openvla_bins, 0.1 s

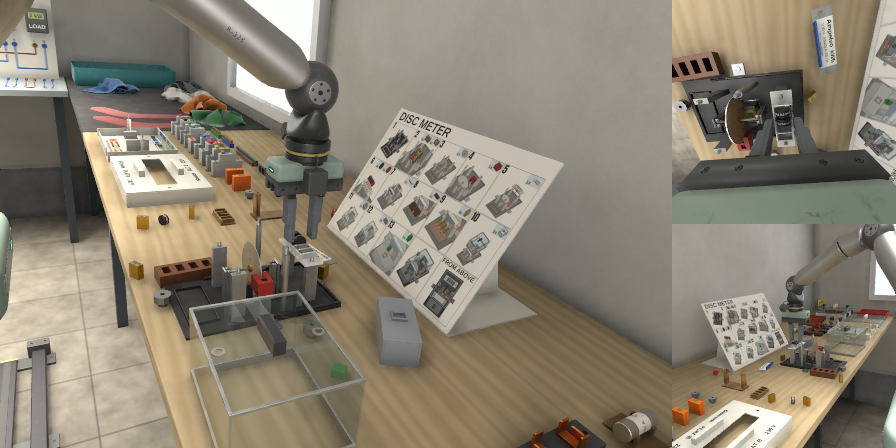R -56 12 773, -10 92 38, 87 -10 48, 29. Base. Camera 414, 10 -92 -38

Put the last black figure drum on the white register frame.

123 119 129 128 133 130 68 128 128 128
